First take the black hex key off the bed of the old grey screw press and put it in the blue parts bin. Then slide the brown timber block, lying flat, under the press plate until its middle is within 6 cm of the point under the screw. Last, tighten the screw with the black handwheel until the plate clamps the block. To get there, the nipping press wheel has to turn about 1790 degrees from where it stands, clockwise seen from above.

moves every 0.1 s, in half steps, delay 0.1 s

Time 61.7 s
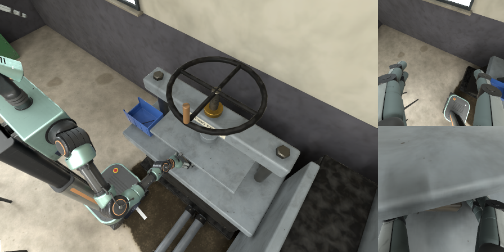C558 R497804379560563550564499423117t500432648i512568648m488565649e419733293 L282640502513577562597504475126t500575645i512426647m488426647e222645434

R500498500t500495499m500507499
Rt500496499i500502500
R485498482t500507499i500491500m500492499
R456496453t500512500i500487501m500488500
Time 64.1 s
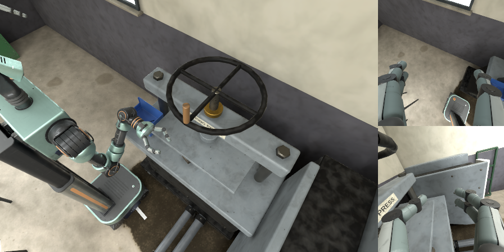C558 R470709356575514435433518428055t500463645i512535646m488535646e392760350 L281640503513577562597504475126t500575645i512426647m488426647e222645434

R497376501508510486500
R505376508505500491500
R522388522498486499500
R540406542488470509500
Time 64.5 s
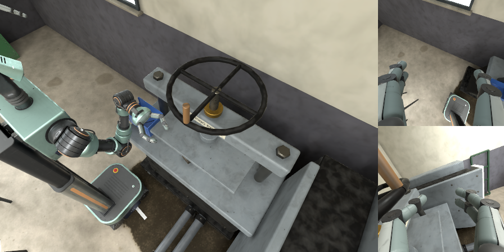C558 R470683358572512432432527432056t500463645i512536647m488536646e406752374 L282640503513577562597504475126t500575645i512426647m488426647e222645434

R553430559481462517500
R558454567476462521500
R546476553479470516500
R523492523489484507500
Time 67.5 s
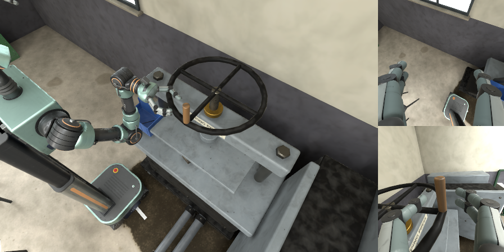C558 R485656372588512454453503412056t500463645i512536647m488536646e427726376 L281625503513577562597504475126t500575645i512426647m488426647e222630434

R551512469497500501500
R543504470500502500500
R525500482
R507498492
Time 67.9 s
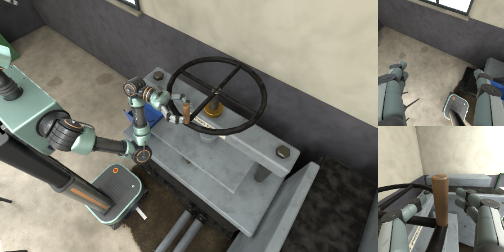C558 R498661366588510453453500412056t500463645i512536647m488536646e442722351 L282625502513577562597504475126t500575645i512426647m488426647e222630434

hold
hold
hold
hold
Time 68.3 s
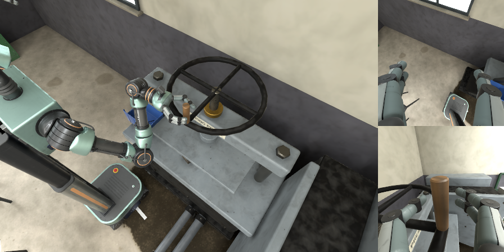C558 R499661365588510453453500412056t500463645i512536647m488536646e444721348 L282625503513577562597504475126t500575645i512426647m488426647e222630434

hold
R498498496
hold
hold
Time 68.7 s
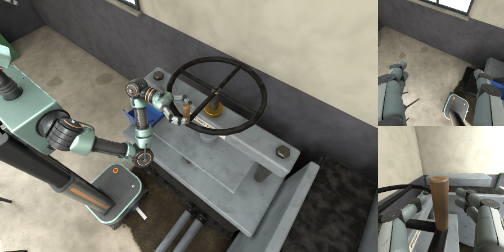C558 R499661365588510453453500412056t500463645i512536647m488536646e444721348 L282625503513577562597504475126t500575645i512426647m488426647e222630434

hold
hold
R517502487498504499500t500508500i500492500m500493500
R534504478496504495500t500512500i500488500m500488500
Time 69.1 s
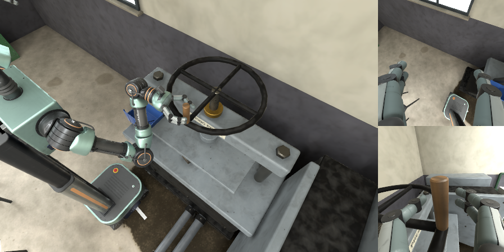C558 R499661365588510453453500412055t500463645i512536647m488536646e444721348 L282625503513577562597504475126t500575645i512426647m488426647e222630434

R541506473497504494500t500512500i500488500
R540506472499504495500t500512500i500487500m500488500
R528504480499504497500t500512500i500488500m500489500
R516500489t500503499i500497499m500499500
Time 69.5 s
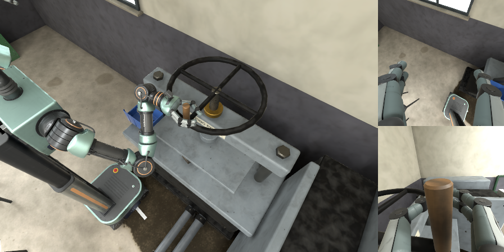C558 R508662360586505449449500414027t500478646i512521647m488522646e448715335 L282625502513577562597504475126t500575645i512426647m488426647e222630434

R505498496t500512496i500490497m500491498
Rt500503500i500497500m500495500
Rm500496501
Rt500500501i500499500m500499500
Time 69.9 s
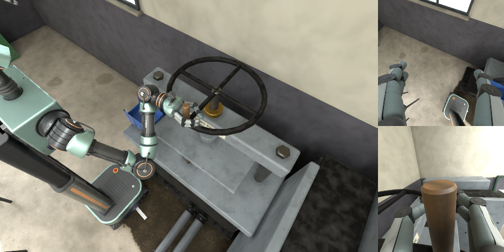C558 R509662359586505449449500414011t500486644i512514646m488515646e449713332 L282625503513577562597504475126t500575645i512426647m488426647e222630434

Rt500512496i500490497m500491497
R495498501499498502500t500500501i500499500m500499500
R469498528505494508500t500497501i500502501
R441498556508488514500
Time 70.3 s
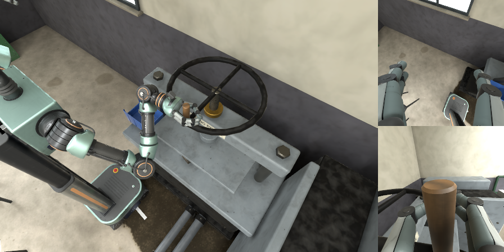C558 R508662360586506450450499413003t500490644i512510645m488511645e449713332 L282625502513577562597504475126t500575645i512426647m488426647e222630434

R431500573509484517500
R439504580508480518500
R448506588508478518500m500494498
R452504602508474518500i500497499m500493498
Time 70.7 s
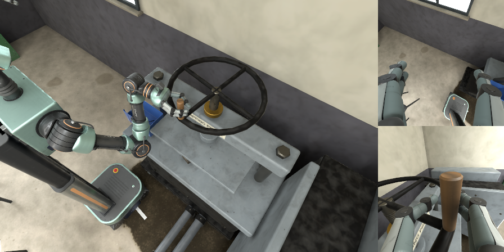C558 R496664375590521462461500408016t500485645i512517647m488519648e438723362 L282625502513577562597504475126t500575645i512426647m488426647e222630434

R461502614507470516500i500496499 L499500502
R476504619505470512500i500495499m500491498
R489506621504472509500i500498500m500493498
R501504617500474507500m500493498 L502498497
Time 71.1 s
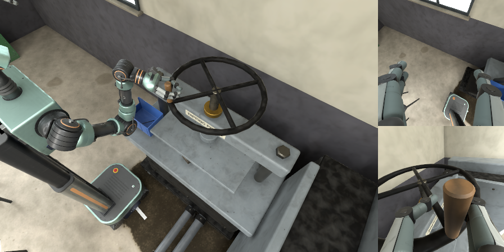C558 R488665399593532483482501402012t500485645i512513646m488514647e418722390 L281625503513577562597504475126t500575645i512426647m488426647e222630433

R509500615500474504500i500501500
R520500612501476503500m500499500
R529500608502478501500m500503501
R539502600500482500500m500504501
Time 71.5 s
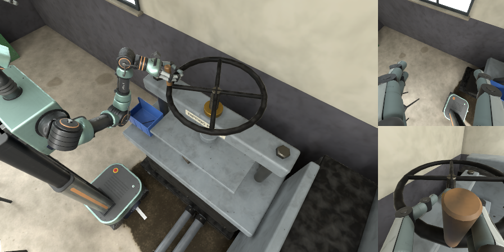C558 R491665425594535500499500400010t500485645i512515647m488510645e410716401 L281625503513577562597504475126t500575645i512426647m488426647e222630434

R539502576501488498500i500499500m500504501 L504498498
R524502538501492498500
hold
R498496492
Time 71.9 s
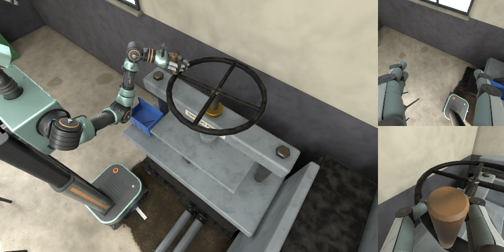C558 R497666439594534507507500400012t500485645i512514647m488514646e413712403 L282625503513577562597504475126t500575645i512426647m488426647e222630434

hold
hold
R517498519500498500500t500497500i500503500m500503500
R536500545499496497500t500489500i500511500m500511500
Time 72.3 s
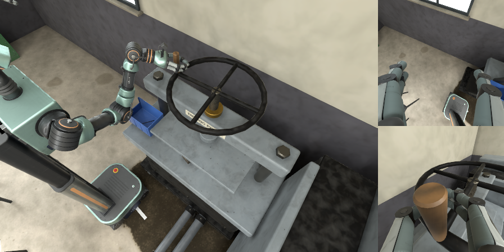C558 R496665439594534507508501400012t500485645i512514647m488514647e413712403 L281625502513577562597504475126t500575645i512426647m488426647e222631434

R555500560499494497500t500481500i500519500m500519500
R570500567499492497500t500481500i500519500m500519500
R592500575499490497500i500516499
R606500572501490498500i500511499 L504498500
